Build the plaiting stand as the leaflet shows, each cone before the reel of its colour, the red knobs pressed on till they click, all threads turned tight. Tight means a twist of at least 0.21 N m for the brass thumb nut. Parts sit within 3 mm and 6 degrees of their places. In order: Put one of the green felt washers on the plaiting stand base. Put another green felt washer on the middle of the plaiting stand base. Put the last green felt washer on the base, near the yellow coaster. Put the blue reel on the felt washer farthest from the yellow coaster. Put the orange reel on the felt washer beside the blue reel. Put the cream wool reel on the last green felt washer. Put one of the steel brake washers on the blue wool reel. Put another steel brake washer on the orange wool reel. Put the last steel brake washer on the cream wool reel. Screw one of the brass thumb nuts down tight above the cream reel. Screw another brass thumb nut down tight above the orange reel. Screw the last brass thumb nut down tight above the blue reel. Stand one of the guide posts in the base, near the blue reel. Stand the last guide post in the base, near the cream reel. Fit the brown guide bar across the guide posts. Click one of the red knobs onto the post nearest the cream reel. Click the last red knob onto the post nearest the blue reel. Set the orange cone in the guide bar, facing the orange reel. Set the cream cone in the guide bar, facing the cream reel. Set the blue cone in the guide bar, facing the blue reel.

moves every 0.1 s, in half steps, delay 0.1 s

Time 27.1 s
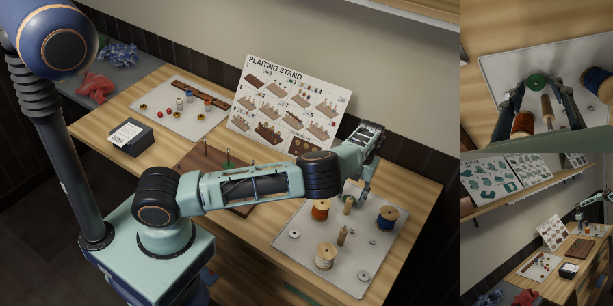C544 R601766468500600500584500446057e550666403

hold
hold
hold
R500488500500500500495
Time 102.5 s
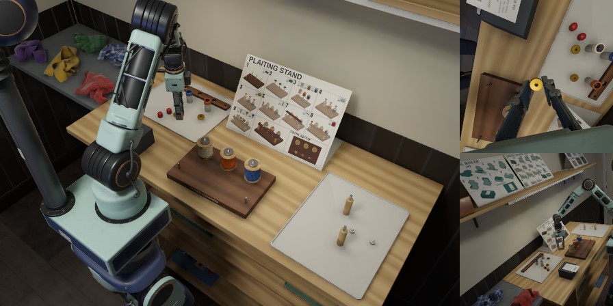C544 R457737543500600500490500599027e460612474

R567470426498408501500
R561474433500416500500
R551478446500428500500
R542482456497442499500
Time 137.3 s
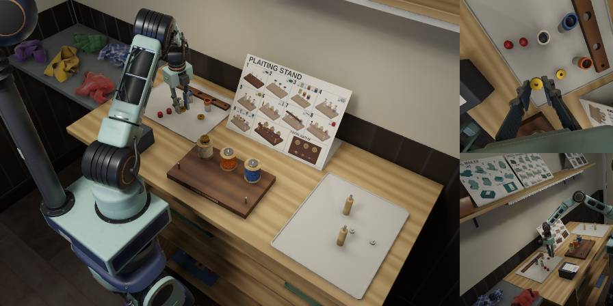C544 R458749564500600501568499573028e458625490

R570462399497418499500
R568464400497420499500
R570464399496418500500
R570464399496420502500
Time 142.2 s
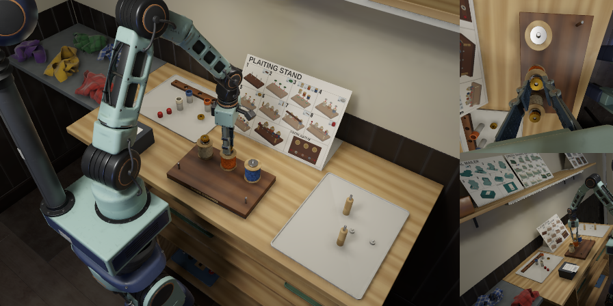C544 R500742505499600501463500407028e453607469

R502500499500610500500
R502500499500610500500
R502500499498610501500
R502500499498608501500
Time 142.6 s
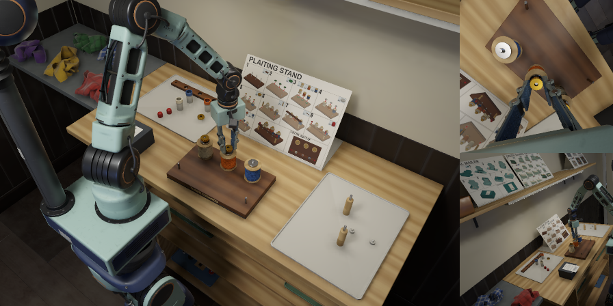C544 R500742505500600501407500465028e448608473

R502500499498610501500
R502500499500610500500
R502500499499610498500
R502500499498602501500
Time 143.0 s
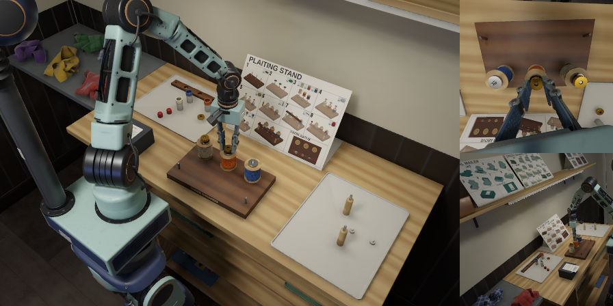C544 R500742505500600501410499543028e442610479

R502500499498564501500
hold
R502500499499504498500
hold
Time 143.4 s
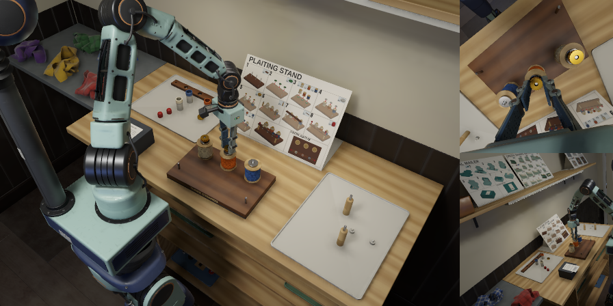C544 R500742505499600500441499581028e439613483

hold
R502500499500498500510
hold
hold
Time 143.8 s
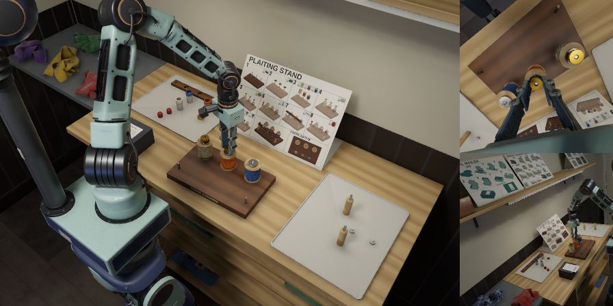C544 R500742505500600501441499581030e439612483

hold
R499502498499492498500
R499502498500452500500
R498502501500408500500
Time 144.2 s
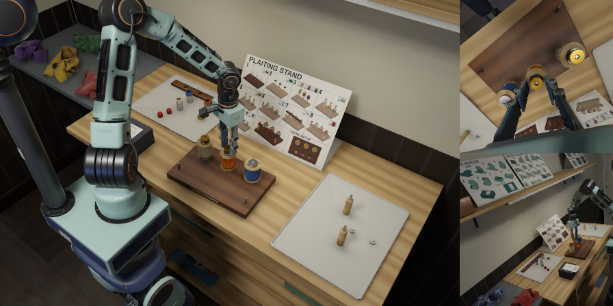C544 R500742505500600500436500576038e440612482

R500500500500388500500
R498500501500384500500
R500500500500384500500
R500500500500386500500
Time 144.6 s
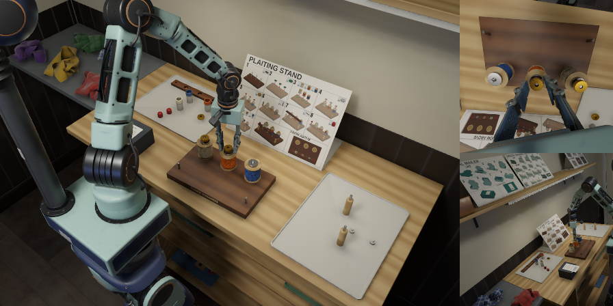C544 R500742505500600500401500514038e444609477

R500500500500386500500
R500500500500382500500
R500500500501382502500
R500498500501386502500
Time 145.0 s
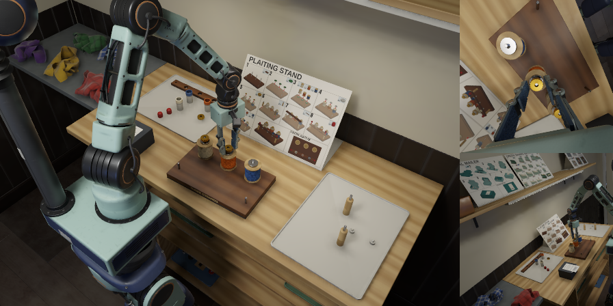C544 R500742505500600500426500433038e450607472

R500500500500386500500
R500500500500384500500
R500500500500384500500
R500498500501384502500
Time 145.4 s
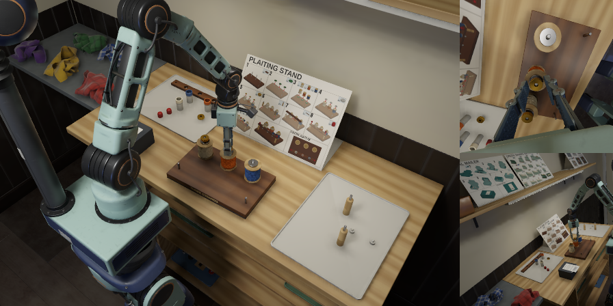C544 R500742505500600500503500400038e455606467

R500500500501386502500
R501500502500386500500
R500500500500386500500
R500500500500384500500
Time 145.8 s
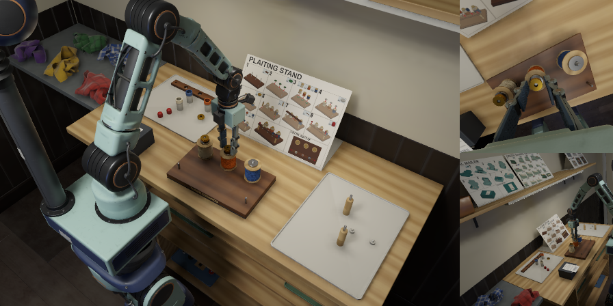C544 R500742505500600500578500438038e460606462

R500500500500386500500
R498500501500382500500
R500500500501384502500
R500500500501384502500
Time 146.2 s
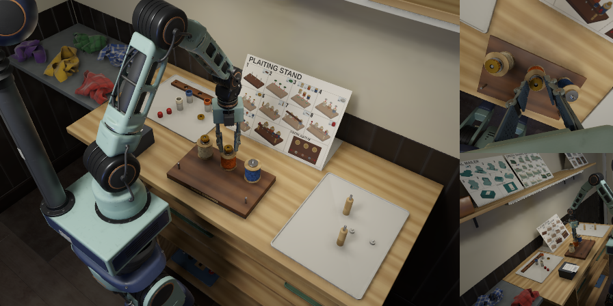C544 R500742505500600500598500520038e465606458

R500500500502386499500
R500500500502384499500
R500500500500384500500
R500502500500384500500
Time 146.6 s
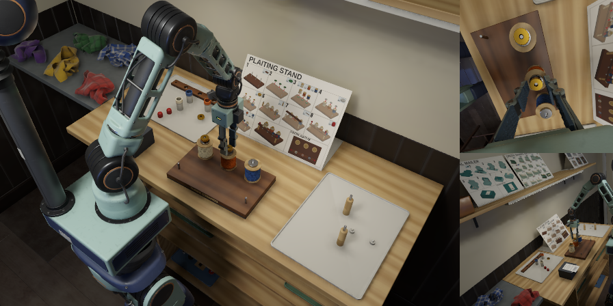C544 R500742505500600500537500593038e472608452

R500502500500386500500
R500500500500384500500
R500500500500382500500
R500500500500392500487
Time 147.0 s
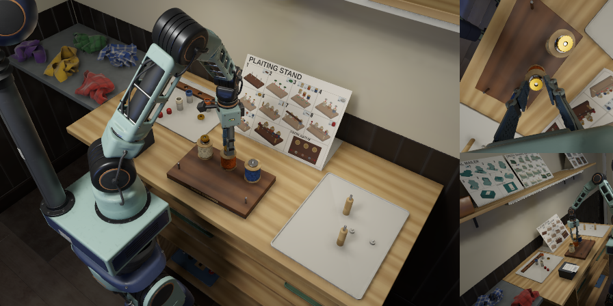C544 R500742505500600500463500593038e477609448

R500500500500434500500
R500500500500476500500
R500500500
R500500500501510502500
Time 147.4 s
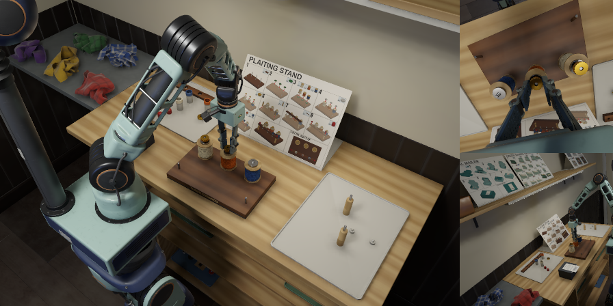C544 R500742505500600500421500562028e481611445

R500500500501550502496
R500500500500592500500
R500500500499612498500
R500500500499618498500
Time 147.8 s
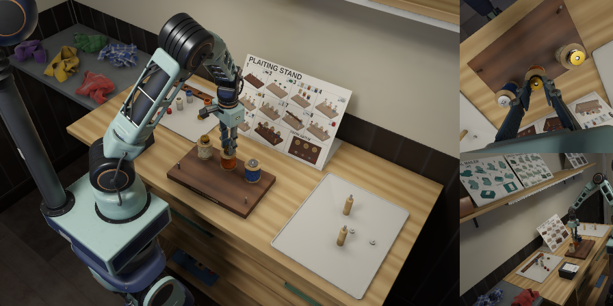C544 R500742505499600500448499585027e479610447

R500500500500616500500
R500500500500616500500
R500500500498614501500
R501500502498616501500
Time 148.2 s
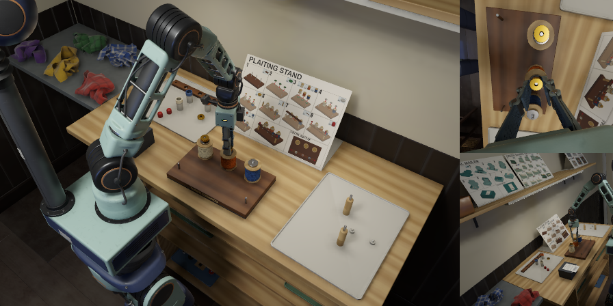C544 R500742505500600501532499595027e472607452

R501500502500618500500
R501500502500616500500
R501500502500616500500
R501500502500614500500
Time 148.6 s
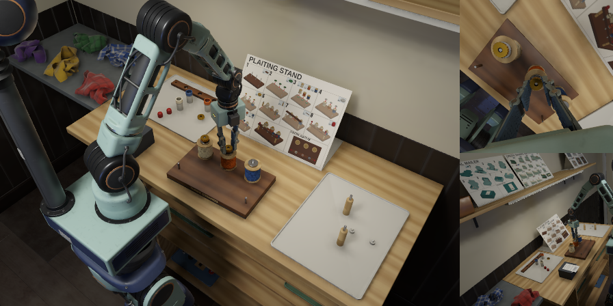C544 R500742505500600501597500526027e465606458

R501500502498616501500
R501500502498616501500
R501500502500614500500
R501500502499618498500
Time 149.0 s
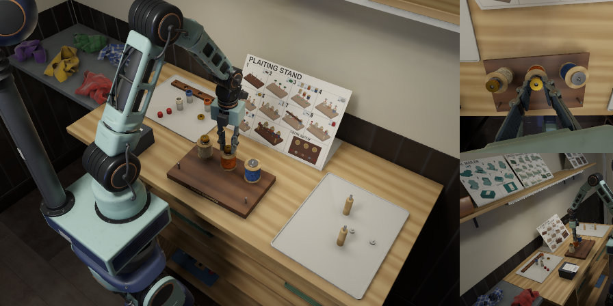C544 R500742505499600500588501452027e462606461

R503500501499616498500
R502500499500614500500
R502500499500616500500
R502500499500618500500
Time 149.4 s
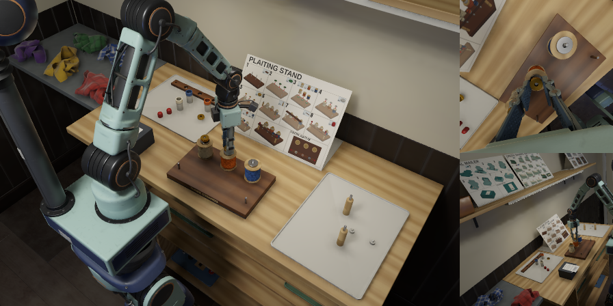C544 R500742505500600500520500402027e457606466

R502500499499616498500
R502500499497616499500
R502500499500618500500
R502500499500616500500
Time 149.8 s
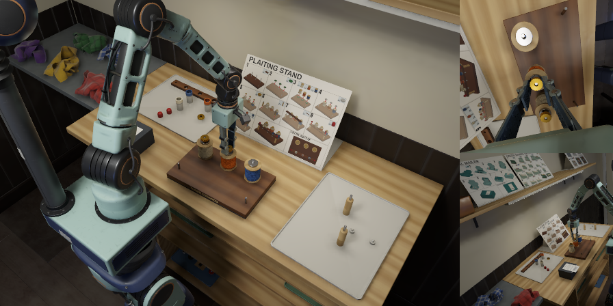C544 R500742505500600500429500429027e450607472

R502500499498616501500
R501500497497616499500
R501500497497616499500
R501500497498616501500
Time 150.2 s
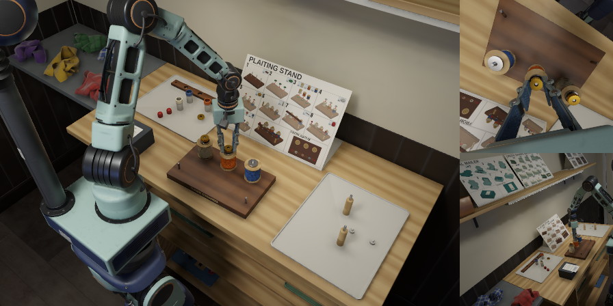C544 R500742505500600501400500498027e446609476

R501500497498616501500
R499500498498608501500
R499500498497568499500
R499500498499526498500
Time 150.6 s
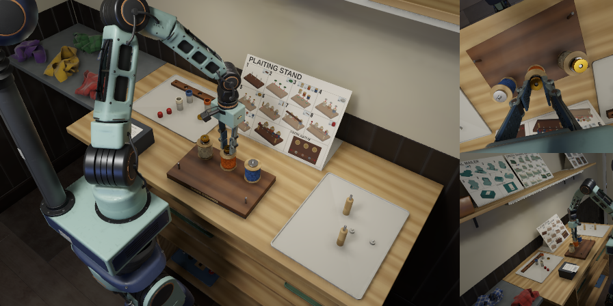C544 R500742505500600501432499573027e440612482

R499500498500504500500
hold
R499500498498498501510
hold
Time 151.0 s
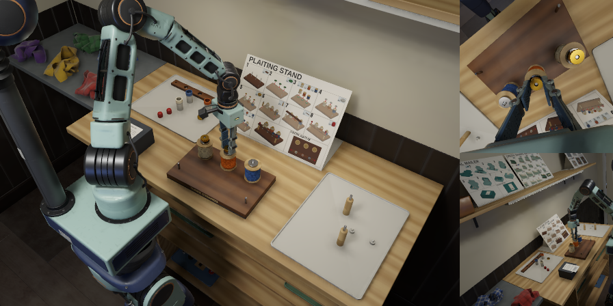C544 R500742505500600501441500581027e438613483

R499500498500500500500
hold
R500500500500492500500
R500500500500452500500
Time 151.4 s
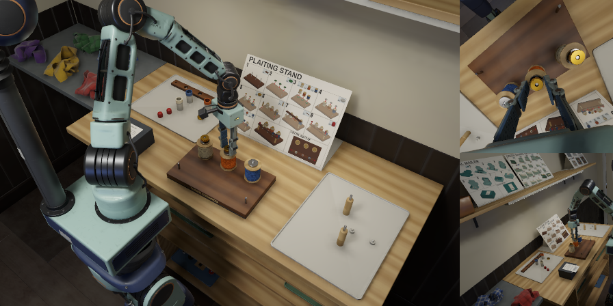C544 R500742505500600500441500581037e438613483

R501500502500408500500
R500500500500388500500
R500500500500382500500
R500500500500384500500
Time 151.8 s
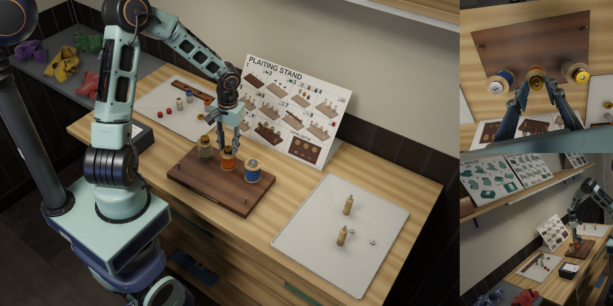C544 R500742505500600500407500536037e443610479

R501498502500384500500
R501498502501386502500
R500500500501386502500
R500500500500384500500
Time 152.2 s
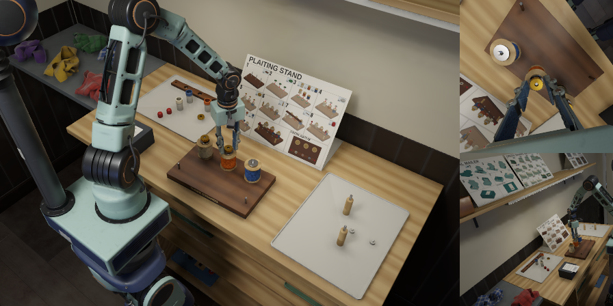C544 R500742505500600500413500451037e449608473

R500500500500384500500
R500500500500384500500
R500500500501386502500
R500500500501382502500
